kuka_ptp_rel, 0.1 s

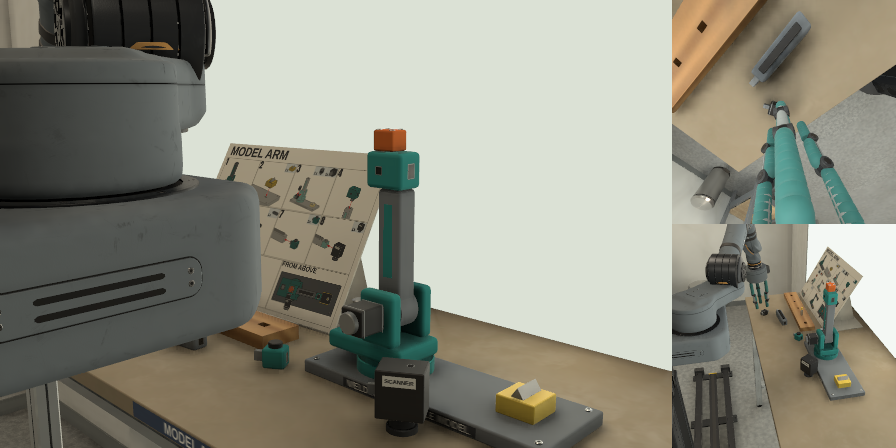R joints -44 -28 61 83 -20 38 70, 338 541 70, 12 5 -99, 2 -100 -5, 42. Torso joints 861. Base. Camera -136 -424 373, 69 70 -19, 71 -71 -1

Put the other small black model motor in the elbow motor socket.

PTP_REL {A1 -0.09, A2 0.04, A3 0.21, A4 -0.22, A5 0.15, A6 0.04, A7 -0.22}
